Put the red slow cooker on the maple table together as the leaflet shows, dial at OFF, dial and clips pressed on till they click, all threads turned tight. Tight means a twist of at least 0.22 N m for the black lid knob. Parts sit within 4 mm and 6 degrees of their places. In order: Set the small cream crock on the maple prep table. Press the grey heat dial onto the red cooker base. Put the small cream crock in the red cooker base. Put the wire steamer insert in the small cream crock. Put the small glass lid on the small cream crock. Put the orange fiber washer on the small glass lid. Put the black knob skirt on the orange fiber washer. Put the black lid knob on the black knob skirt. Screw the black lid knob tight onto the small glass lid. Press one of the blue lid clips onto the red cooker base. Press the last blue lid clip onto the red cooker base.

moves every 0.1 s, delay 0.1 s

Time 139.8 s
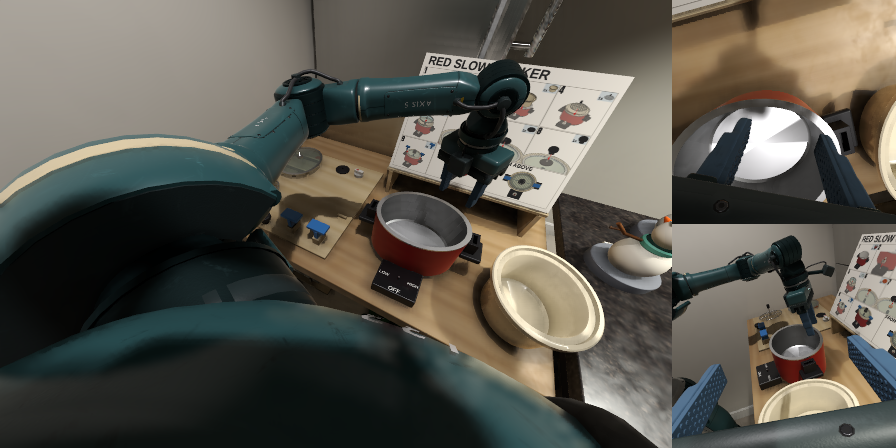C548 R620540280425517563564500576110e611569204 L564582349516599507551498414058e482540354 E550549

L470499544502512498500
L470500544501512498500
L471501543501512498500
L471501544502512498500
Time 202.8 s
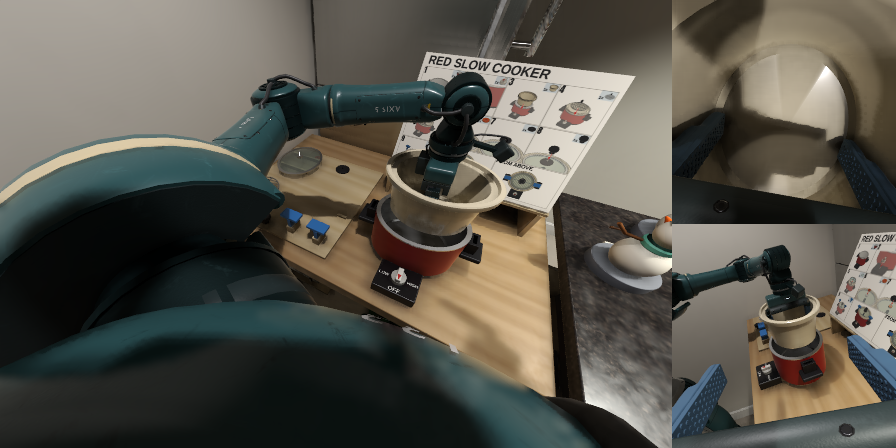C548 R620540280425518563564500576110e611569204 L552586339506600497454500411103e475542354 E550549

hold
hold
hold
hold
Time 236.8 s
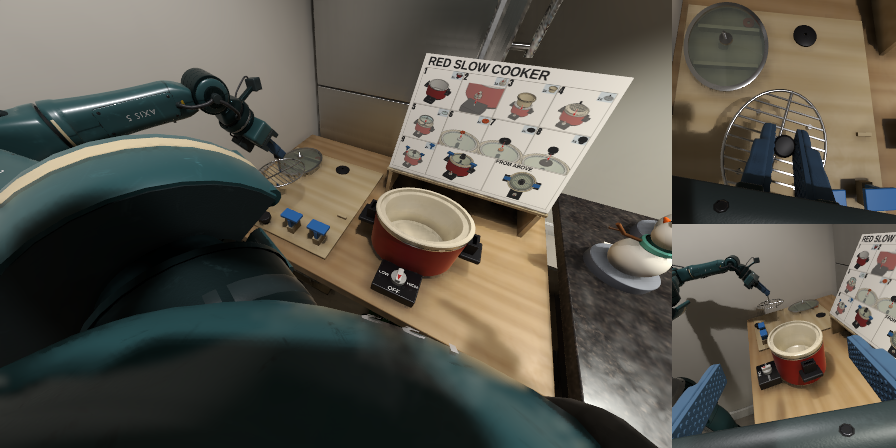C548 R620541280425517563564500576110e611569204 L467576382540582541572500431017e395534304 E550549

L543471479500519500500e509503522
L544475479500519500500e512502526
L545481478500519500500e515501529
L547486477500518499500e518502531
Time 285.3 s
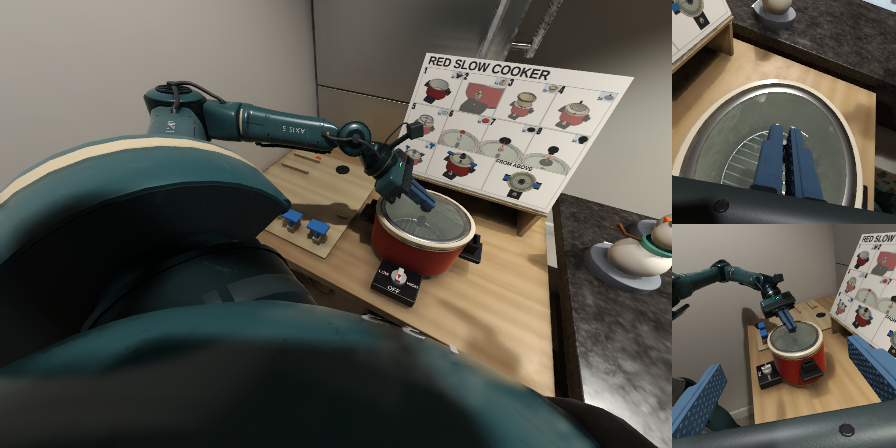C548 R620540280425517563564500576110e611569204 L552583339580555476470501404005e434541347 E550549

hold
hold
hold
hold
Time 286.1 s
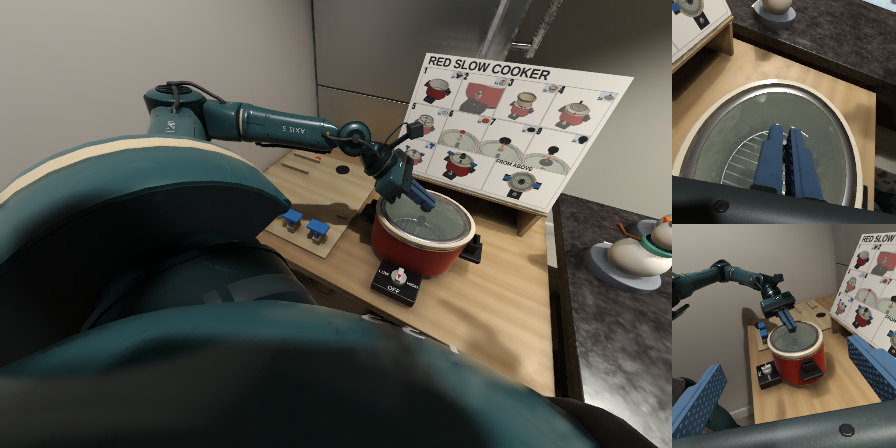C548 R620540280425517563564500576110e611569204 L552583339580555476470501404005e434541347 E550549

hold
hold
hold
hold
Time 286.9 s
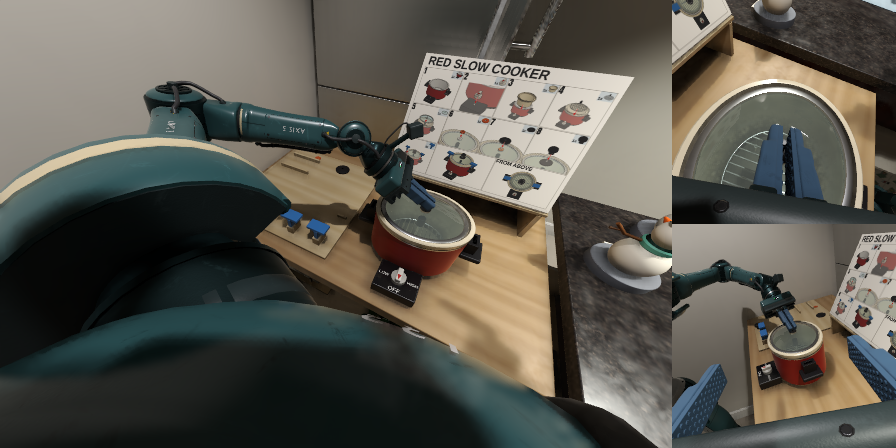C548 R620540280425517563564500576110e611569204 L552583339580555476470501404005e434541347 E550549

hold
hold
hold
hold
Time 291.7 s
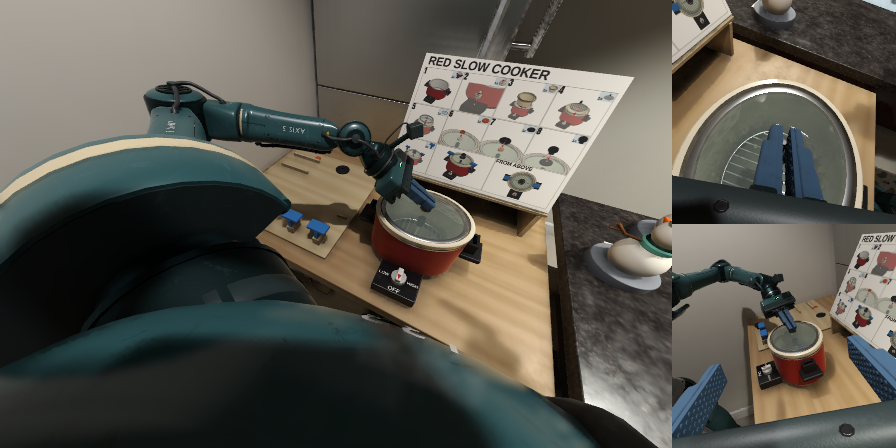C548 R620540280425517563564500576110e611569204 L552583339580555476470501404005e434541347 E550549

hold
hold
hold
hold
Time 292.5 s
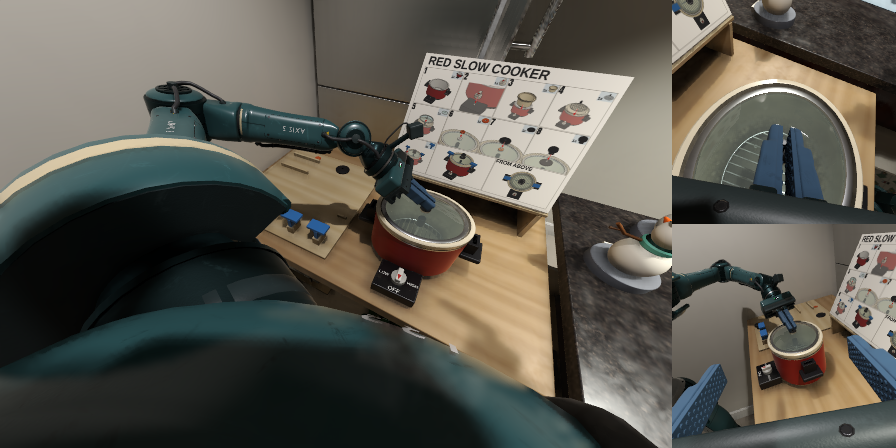C548 R620540280425517563564500576110e611569204 L552583339580555476470501404005e434541347 E550549

hold
hold
hold
hold
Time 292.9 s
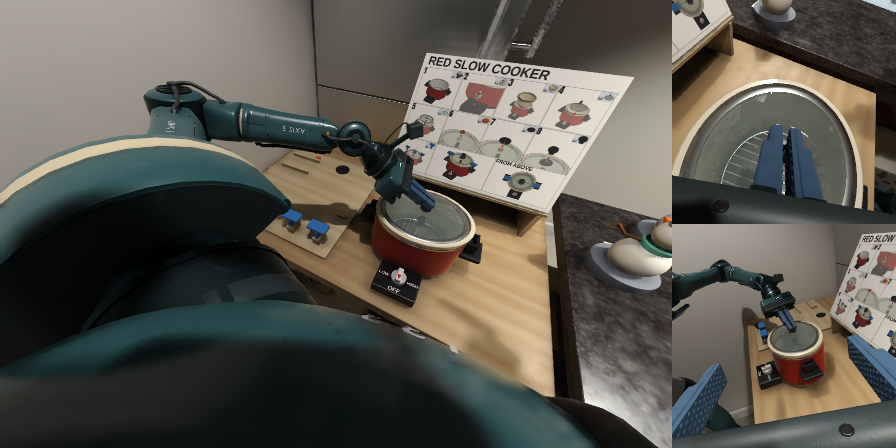C548 R620540280425517563564500576110e611569204 L552583339580555476470501404005e434541347 E550549

hold
hold
hold
hold
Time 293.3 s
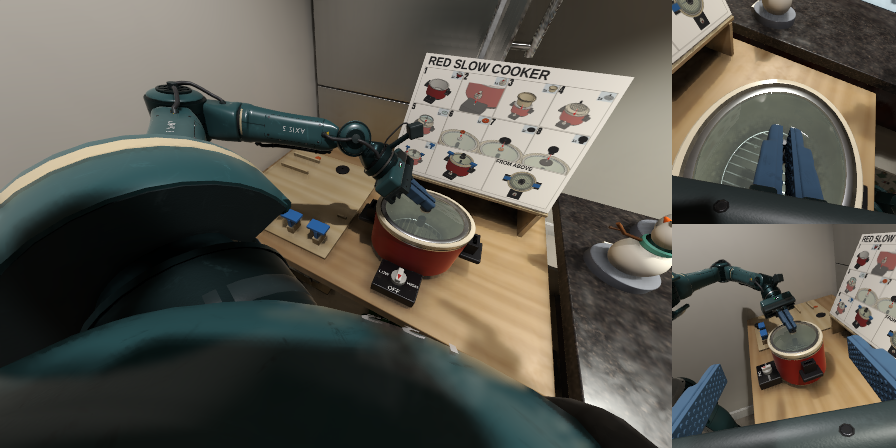C548 R620540280425517563564500576110e611569204 L552583339580555476470501404005e434541347 E550549

hold
hold
hold
hold
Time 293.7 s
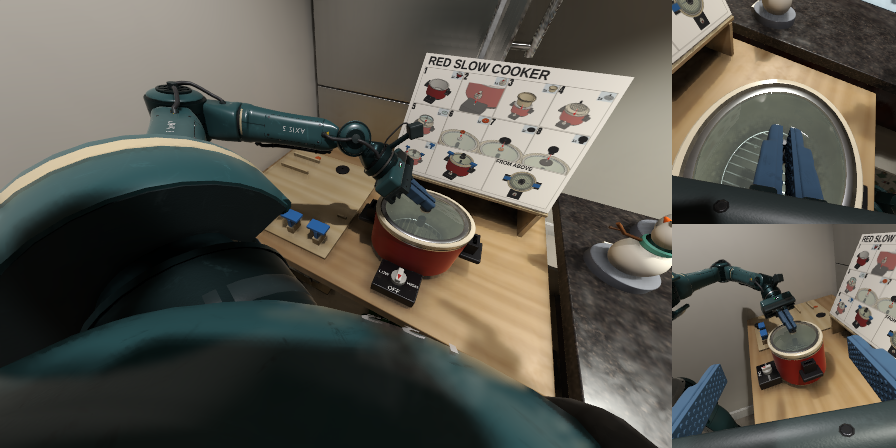C548 R620540280425517563564500576110e611569204 L552583339580555476470501404005e434541347 E550549

hold
hold
hold
hold
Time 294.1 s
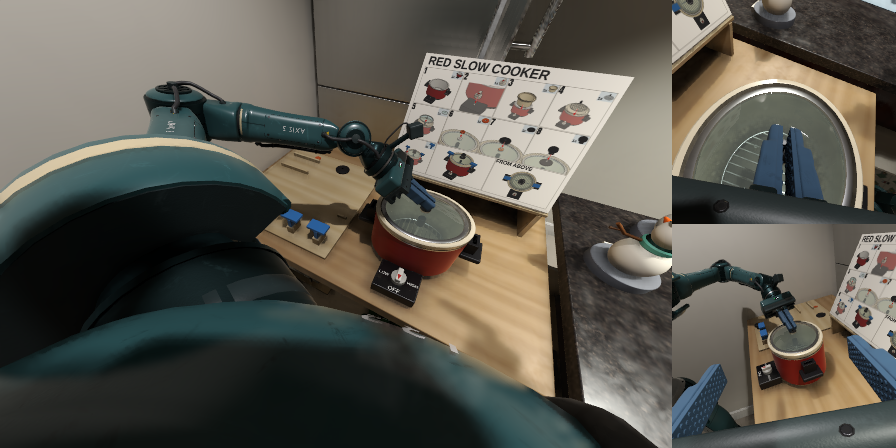C548 R620540280425517563564500576110e611569204 L552583339580555476470501404005e434541347 E550549

hold
hold
hold
hold
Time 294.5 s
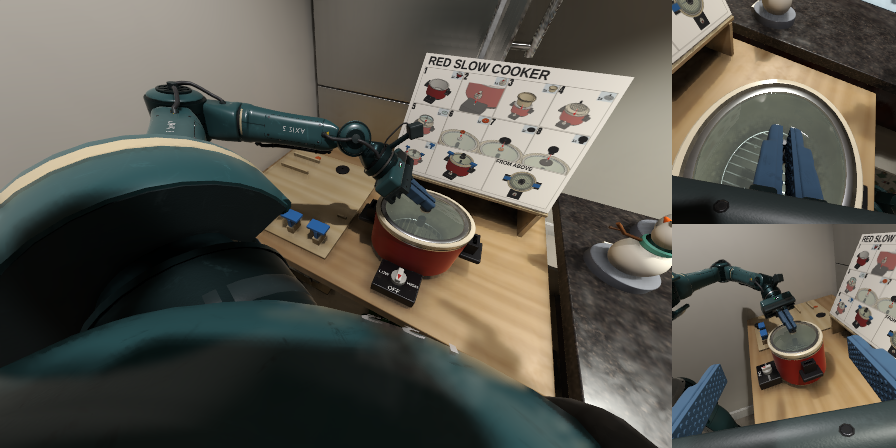C548 R620540280425517563564500576110e611569204 L552583339580555476470501404005e434541347 E550549

hold
hold
hold
hold
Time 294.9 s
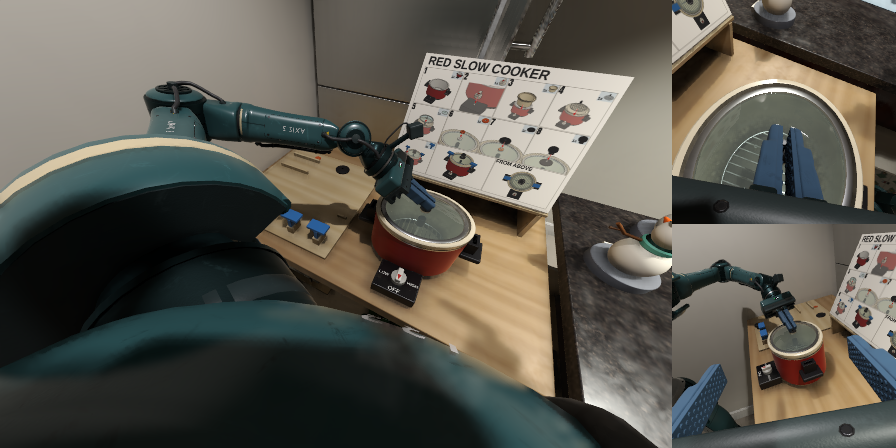C548 R620540280425517563564500576110e611569204 L552583339580555476470501404005e434541347 E550549

hold
hold
hold
hold
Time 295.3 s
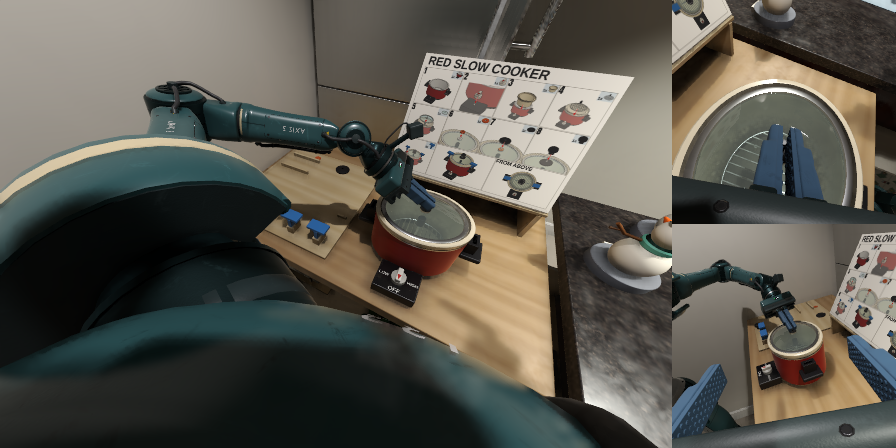C548 R620540280425517563564500576110e611569204 L552583339580555476470501404005e434541347 E550549

hold
hold
hold
hold
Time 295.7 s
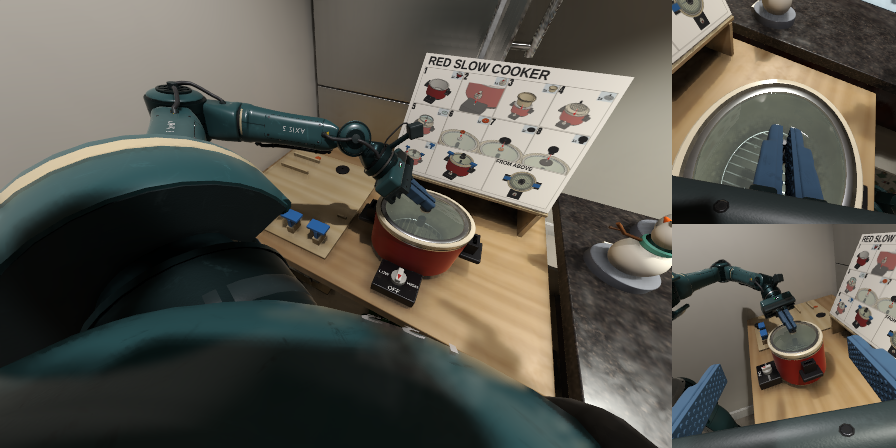C548 R620540280425517563564500576110e611569204 L552583339580555476470501404005e434541347 E550549

hold
hold
hold
hold
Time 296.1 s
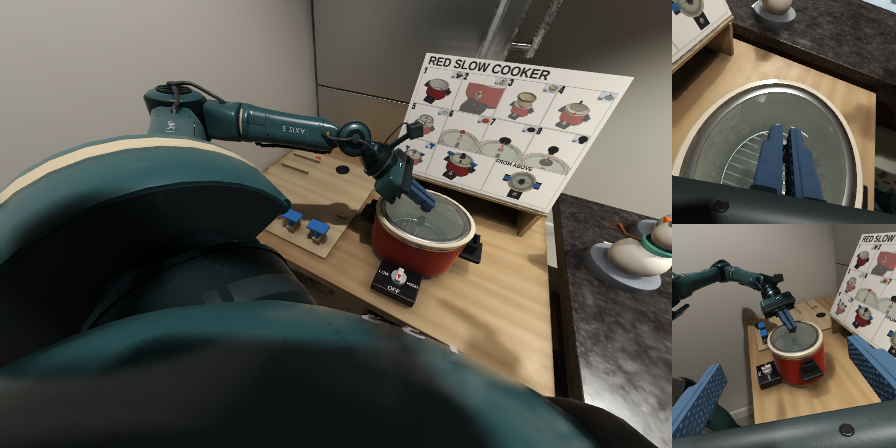C548 R620540280425517563564500576110e611569204 L552583339580555476470501404005e434541347 E550549

hold
hold
hold
hold
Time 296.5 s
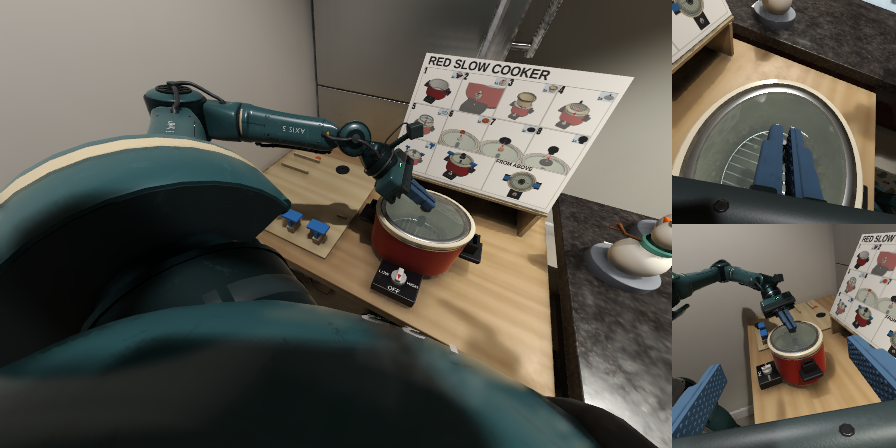C548 R620540280425517563564500576110e611569204 L552583339580555476470501404005e434541347 E550549

hold
hold
hold
hold
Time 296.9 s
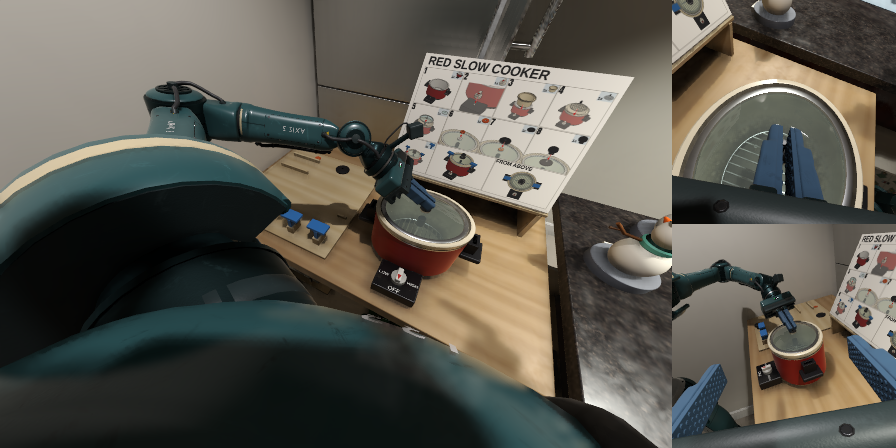C548 R620540280425517563564500576110e611569204 L552583339580555476470501404005e434541347 E550549

hold
hold
hold
hold
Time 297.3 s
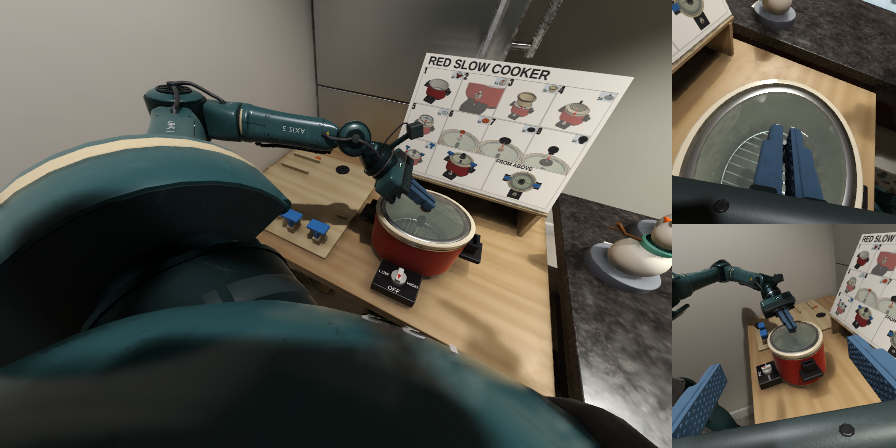C548 R620540280425517563564500576110e611569204 L552583339580555476470501404005e434541347 E550549

hold
hold
hold
hold
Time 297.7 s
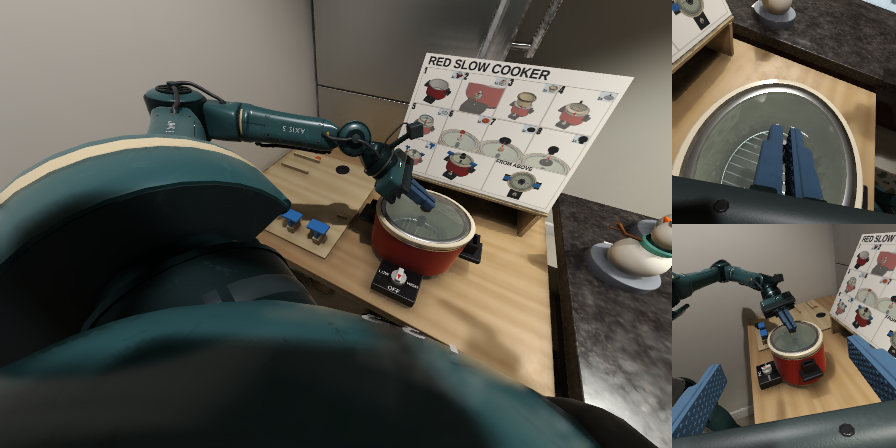C548 R620540280425517563564500576110e611569204 L552583339580555476470501404005e434541347 E550549

hold
hold
hold
hold
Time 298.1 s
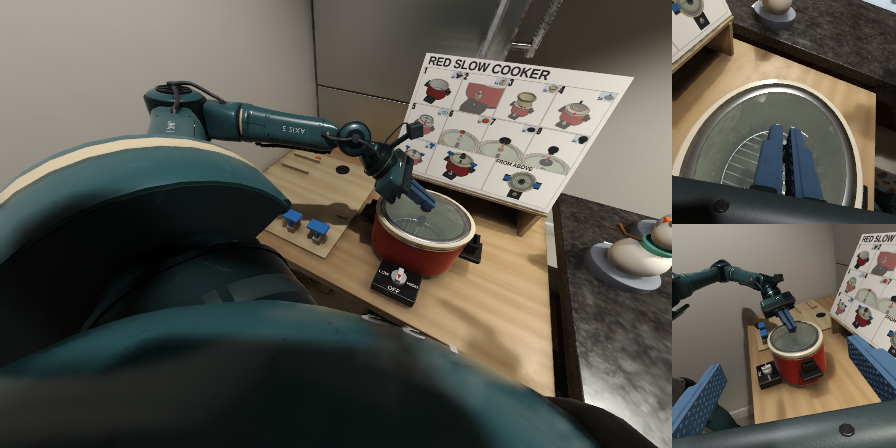C548 R620540280425517563564500576110e611569204 L552583339580555476470501404005e434541347 E550549

hold
hold
hold
hold
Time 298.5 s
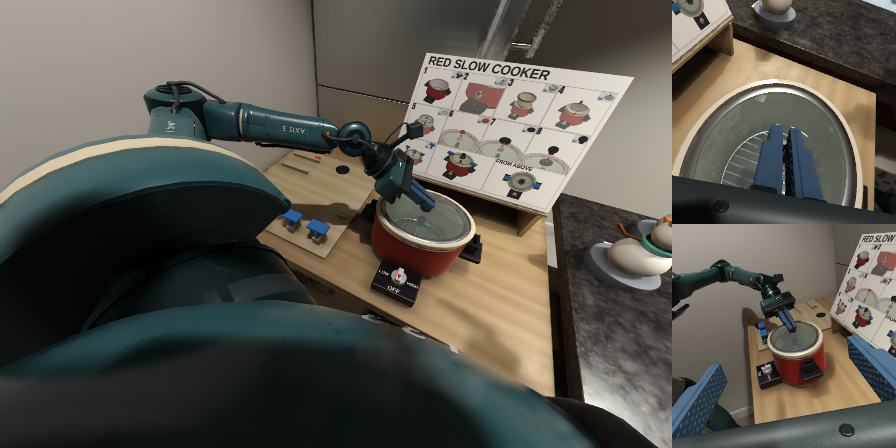C548 R620540280425517563564500576110e611569204 L552583339580555476470501404005e434541347 E550549

hold
hold
hold
hold
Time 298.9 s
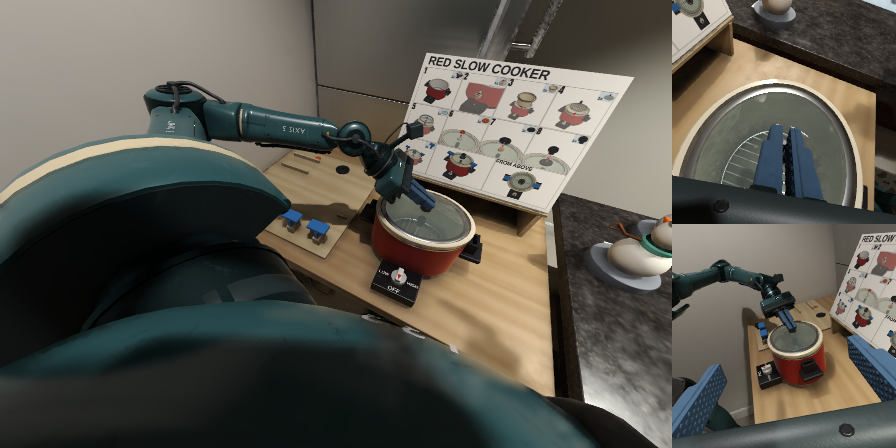C548 R620540280425517563564500576110e611569204 L552583339580555476470501404005e434541347 E550549

hold
hold
hold
hold
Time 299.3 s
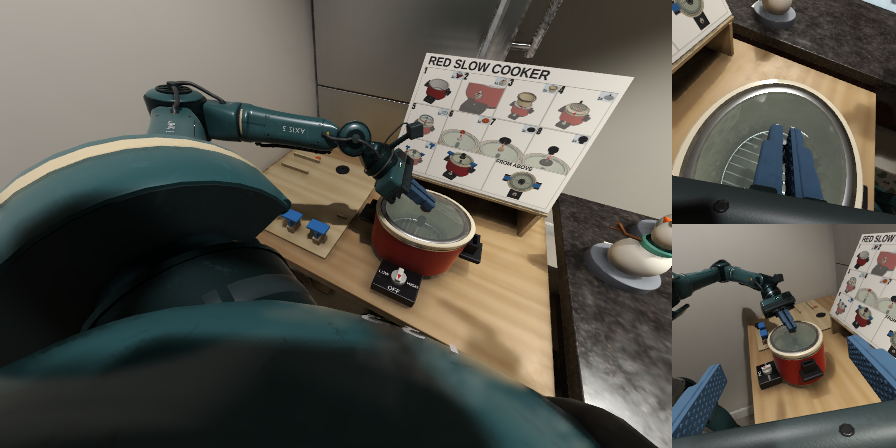C548 R620540280425517563564500576110e611569204 L552583339580555476470501404005e434541347 E550549

hold
hold
hold
hold
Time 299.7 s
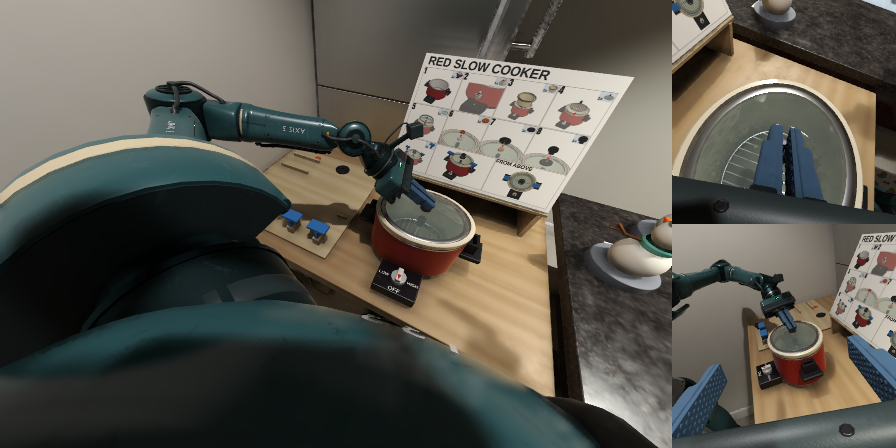C548 R620540280425517563564500576110e611569204 L552583339580555476470501404005e434541347 E550549

L500502500500500500525
hold
hold
hold
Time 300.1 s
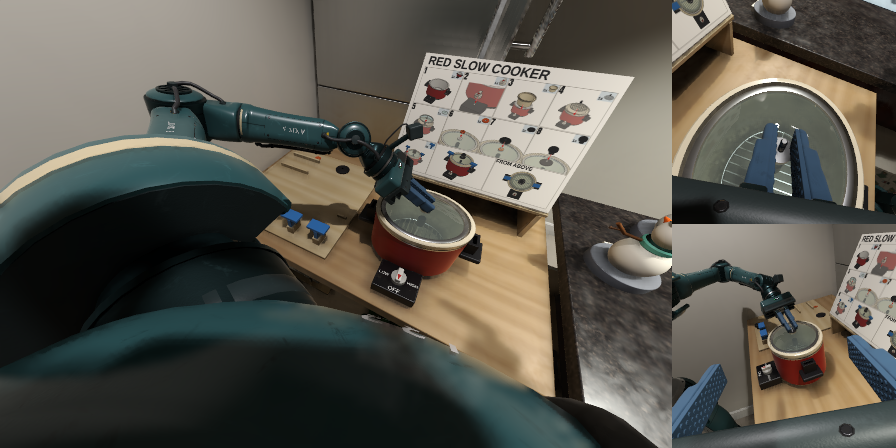C548 R620541280425517563564500576110e611569204 L552584339580555476470501404023e434541347 E550549

L500500500500500500519
L500491500
L500476500
L493473512500497501500
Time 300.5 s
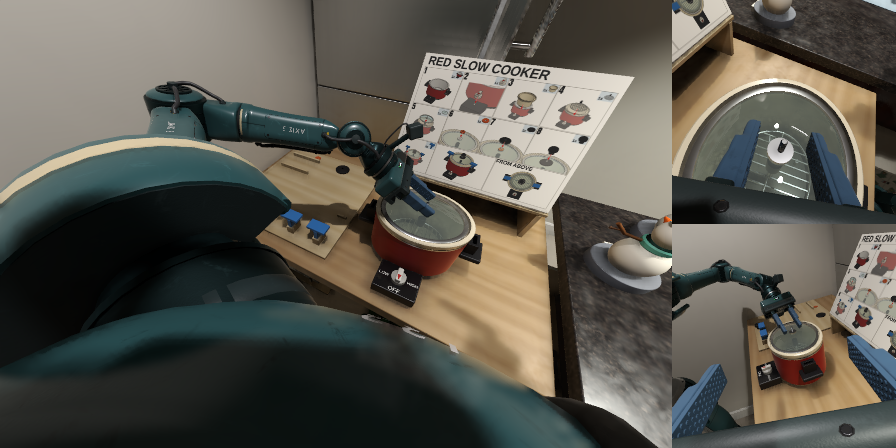C548 R620541280425518563564500576110e611569204 L552581339580555476470501404046e434540347 E550549

L481482531500491503500
L471493544500486504500
L468498549500484505500
L468501549500484505500
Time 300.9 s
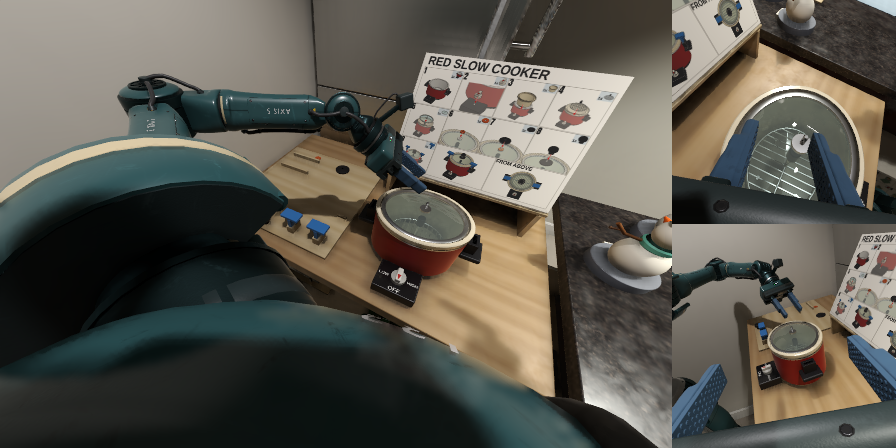C548 R620540280425517563564500577110e611569204 L543574352580559488485499401046e424538342 E550549

L468501549500484505500
L468502549500484505500
L467502550500484505500
L467501550500484505500
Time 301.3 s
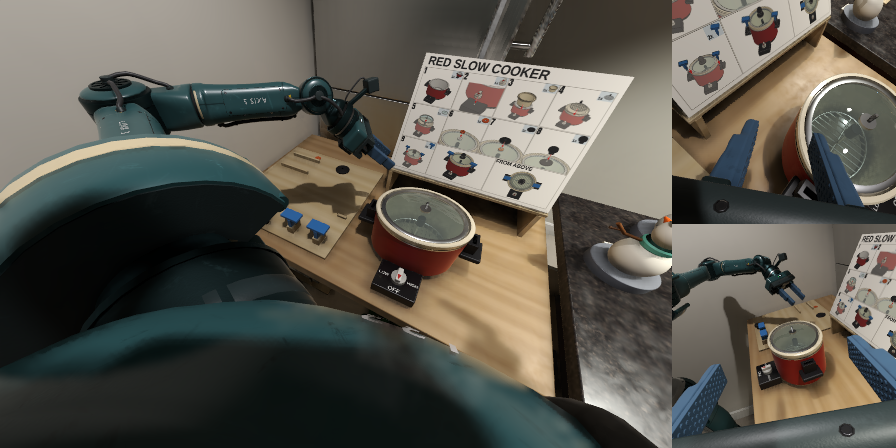C548 R620540280425517563564500576110e611569204 L529574374576565506509499400046e418536337 E550549

L467502549500484505500
L467505548499484504500
L467508549499484504500
L468515547499484505500
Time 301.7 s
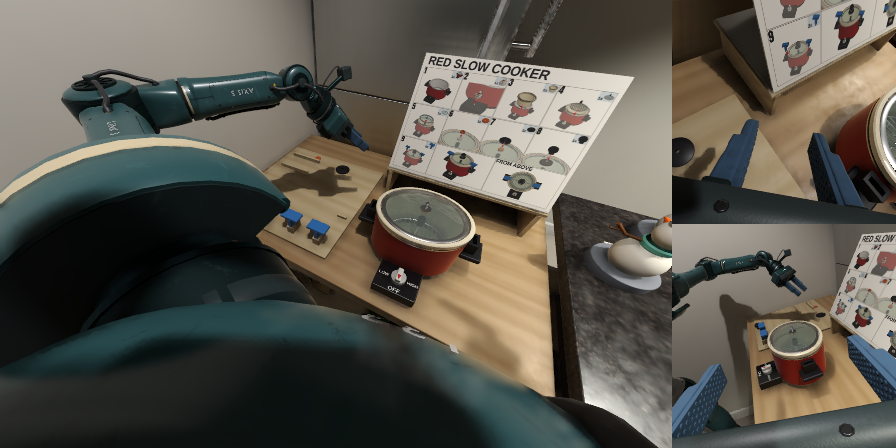C548 R620541280425517563564500576110e611569204 L514576395568569523533499406046e417536336 E550549

L469521544499483505500
L470526542498483505500
L471531540497484504500
L472534539498484504500
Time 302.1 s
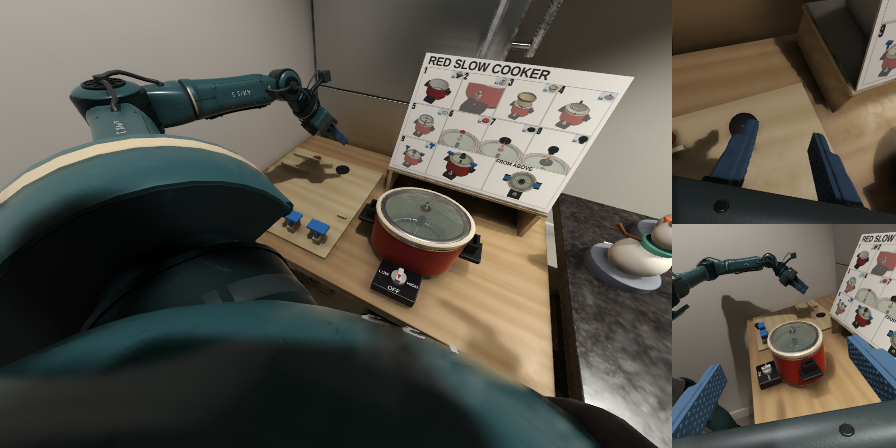C548 R620540280425518563564500576110e611569204 L500585414556575536555499416046e420537339 E550549

L472536538498484504500
L473535538498484503500
L472536538497484504500e522509514
L474533535497485504500e526509515
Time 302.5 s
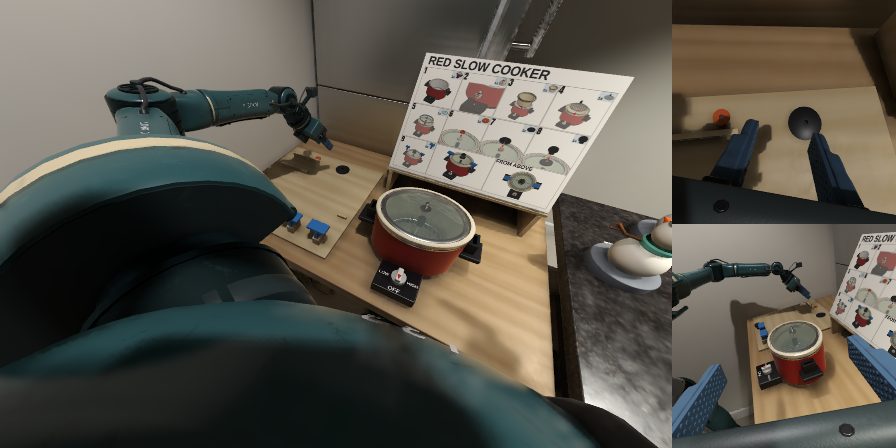C548 R620540280425518563564500576110e611569204 L488601431543579544573499432046e428541344 E550549

L477528532498486503500
L484520522499490502500
L494510510
L500502502
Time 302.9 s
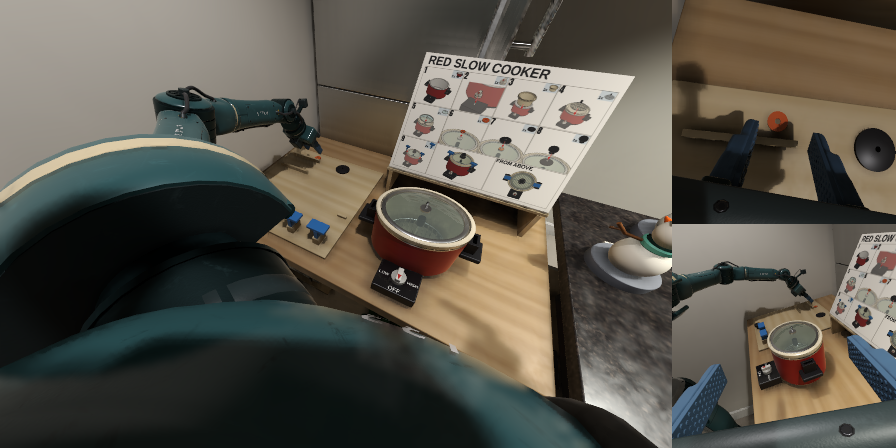C548 R620540280425518563564500576110e611569204 L479611442532582548584499446046e437544348 E550549

hold
hold
hold
hold
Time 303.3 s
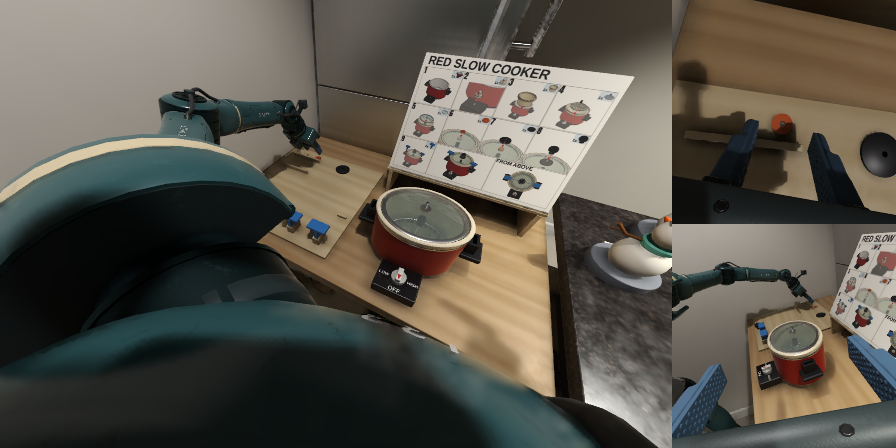C548 R620540280425518563564500576110e611569204 L479611442531582548584500445046e437544348 E550549

hold
hold
hold
hold
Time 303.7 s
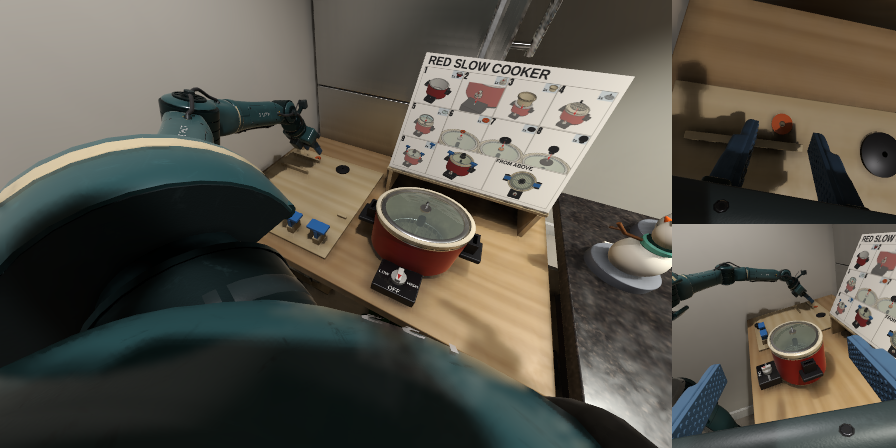C548 R620540280425517563564500576110e611569204 L479611442531582548584500445046e437544348 E550549

hold
hold
hold
hold
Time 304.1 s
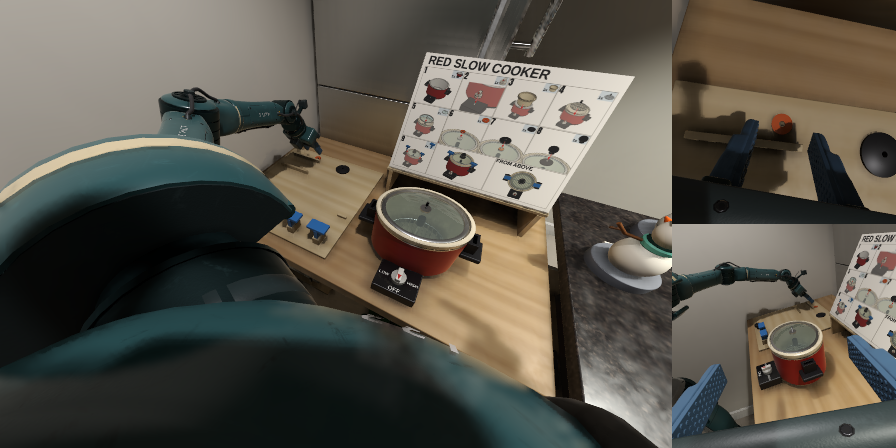C548 R620540280425517563564500577110e611569204 L479611442531582548584500445046e437544348 E550549

hold
hold
hold
hold
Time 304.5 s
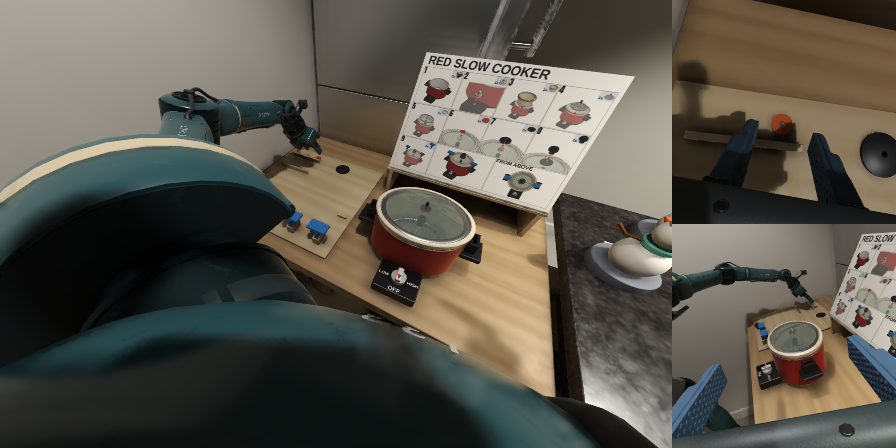C548 R620540280425517563564500577110e611569204 L479611442531582548584500445046e437544348 E550549

hold
hold
hold
hold
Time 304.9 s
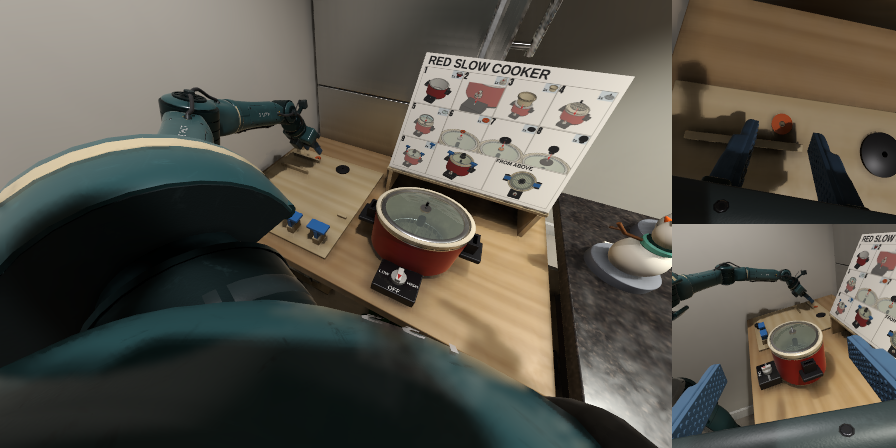C548 R620540280425517563564500576110e611569204 L479611442531582548584500445046e437544348 E550549

hold
hold
hold
hold
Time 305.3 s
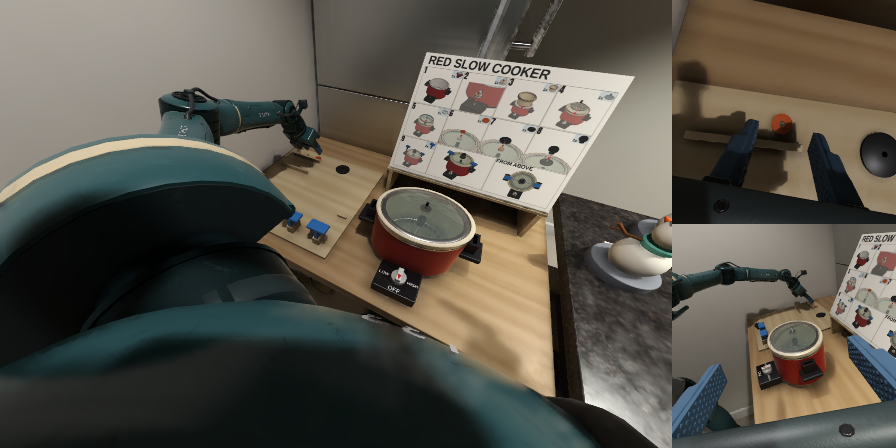C548 R620540280425517563564500576110e611569204 L479611442531582548584500445046e437544348 E550549

L505510508
L510520515
L510522514500500501500
L506517509
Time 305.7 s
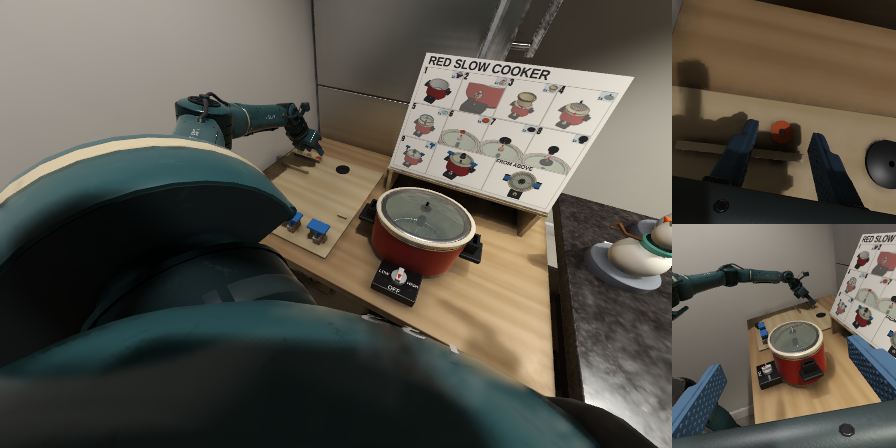C549 R617542281425518563564500577110e609571205 L479618447531582548584500446046e444551352 E550549

L503512504
L501510502
L500506501
hold
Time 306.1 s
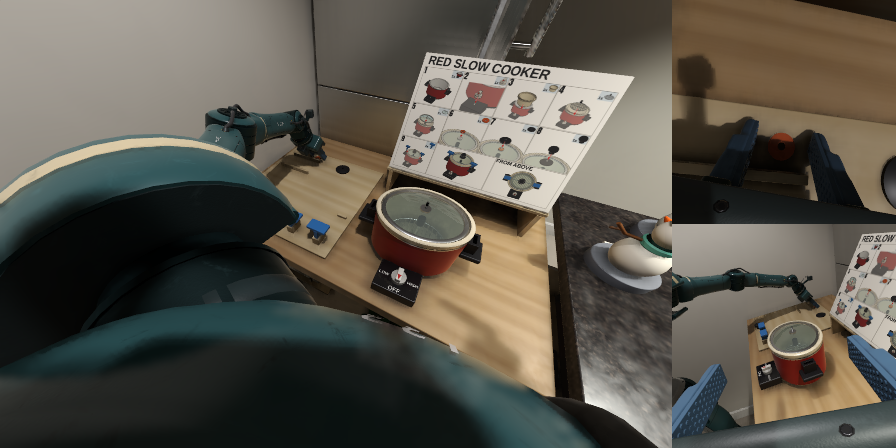C548 R620540280425517563564500576110e611569204 L483621448531582548584500446046e451552352 E550549

hold
hold
hold
hold
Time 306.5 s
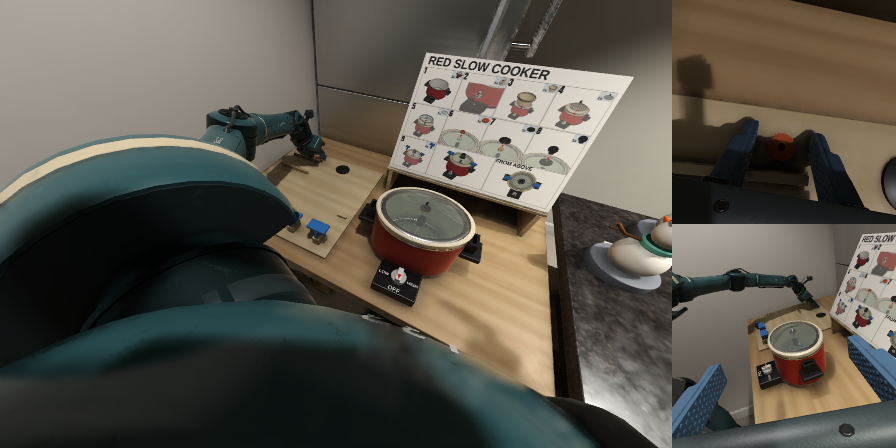C549 R617542281425517563564500577110e608571205 L480623448531582548584500446046e448554352 E550549

hold
hold
hold
hold
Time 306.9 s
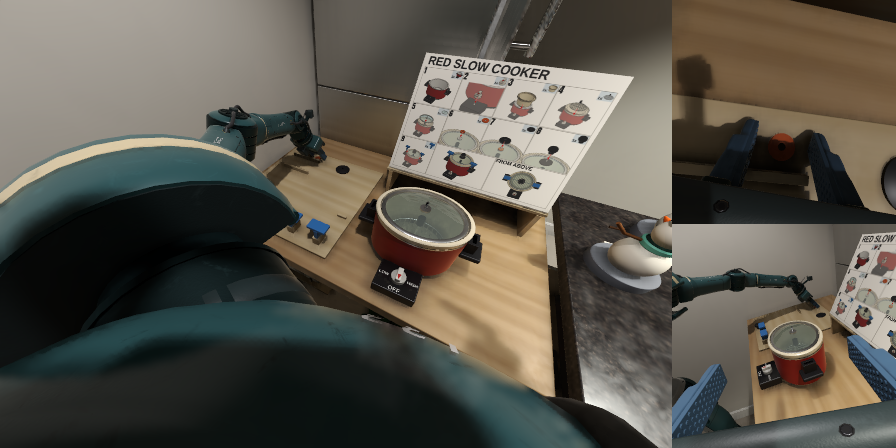C549 R617542281425517563564500577110e608571205 L480623448531582548584500446046e448554352 E550549

hold
hold
hold
hold
